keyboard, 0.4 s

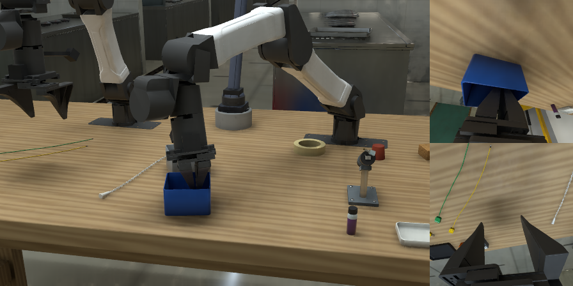R -358 276 1032, 0 100 -5, 97 -1 -26, 75. L -39 380 824, 12 95 -30, 99 -8 13, 2. Camera 1196, -1 32 95, 100 2 0

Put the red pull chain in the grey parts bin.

L> a21 r53 w1 k7 e4 j2 x2
